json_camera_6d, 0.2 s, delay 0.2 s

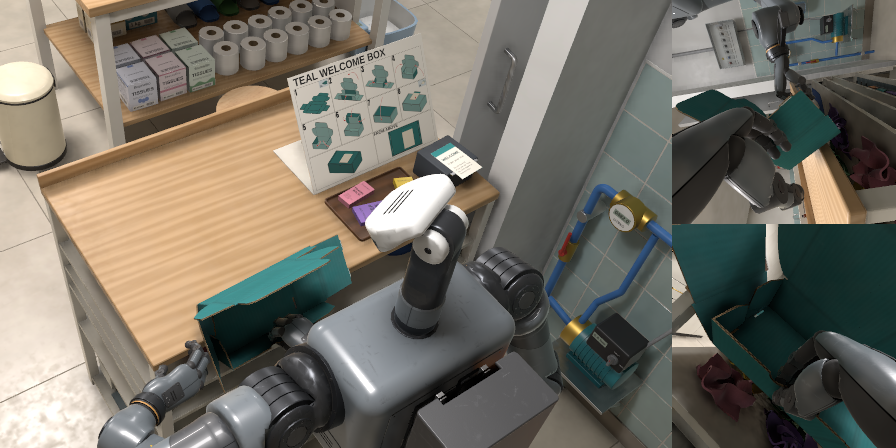R -123 246 1629, -50 11 86, -54 -82 -21, 0, tips 17 40 123, 24 55 124, 6 52 124, -13 48 120. L -303 273 1471, -26 -35 90, -93 33 -14, 45, tips 17 -16 124, 26 -77 125, 6 -77 125, -15 -78 121. Base. Camera 1357, 10 -68 -73
{"right": {"position": [-0.123, 0.246, 1.629], "rotation": [-0.679, 0.567, -0.466, -0.540, -0.816, -0.206], "gripper": 0.000, "thumb": [0.017, 0.040, 0.123], "index": [0.024, 0.055, 0.124], "middle": [0.006, 0.052, 0.124], "ring": [-0.013, 0.048, 0.120]}, "left": {"position": [-0.303, 0.273, 1.471], "rotation": [0.254, 0.876, 0.409, -0.933, 0.334, -0.136], "gripper": 0.045, "thumb": [0.017, -0.016, 0.124], "index": [0.026, -0.077, 0.125], "middle": [0.006, -0.077, 0.125], "ring": [-0.015, -0.078, 0.121]}, "base": [0.000, 0.000, 0.000]}

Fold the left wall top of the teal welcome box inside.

{"right": {"position": [-0.124, 0.244, 1.631], "rotation": [-0.679, 0.566, -0.468, -0.542, -0.816, -0.201], "gripper": 0.000, "thumb": [0.021, 0.075, 0.104], "index": [0.022, 0.033, 0.112], "middle": [0.006, 0.042, 0.118], "ring": [-0.013, 0.046, 0.119]}, "left": {"position": [-0.247, 0.251, 1.480], "rotation": [0.252, 0.878, 0.408, -0.937, 0.327, -0.125], "gripper": 0.045, "thumb": [0.017, -0.016, 0.124], "index": [0.026, -0.077, 0.125], "middle": [0.006, -0.077, 0.124], "ring": [-0.015, -0.078, 0.121]}, "base": [0.000, 0.000, 0.000]}
